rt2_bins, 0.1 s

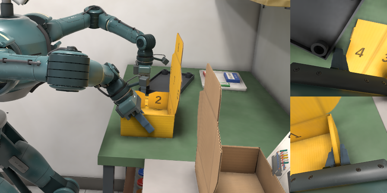R 489 -108 833, 65 2 -76, 1 -100 -1, 10. L 456 307 812, 0 0 -100, 2 -100 0, 0. Base. Camera 486 -1195 1293, -1 95 -32, 100 3 5

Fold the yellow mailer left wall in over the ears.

0 128 128 128 128 128 128 234 128 128 128 128 128 128 255 128 128 128
